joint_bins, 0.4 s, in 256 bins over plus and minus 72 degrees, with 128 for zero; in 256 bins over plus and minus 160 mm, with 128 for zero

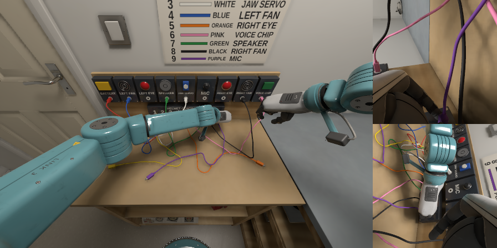R joints 125 75 -108 130 74 -53 -2, 490 -272 196, 35 -24 -90, 57 82 0, 11, tips 15 28 124, 16 65 125, 6 43 74. L joints 83 -5 -91 61 31 -35 -10, 645 -151 58, 75 6 -66, -9 100 0, 0, tips 16 -35 124, 16 -58 125, 6 -35 72. Torso joints 238. Base. Head 0 46. Camera 177 0 494, 70 0 -72, 0 -100 0

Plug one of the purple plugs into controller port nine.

128 128 128 128 128 128 128 29 128 128 128 128 128 128 128 128 128 128 128 128 128 128 128 128 8 128 131 128 128 124 128 128 128 128 128 128 128 128 128 128
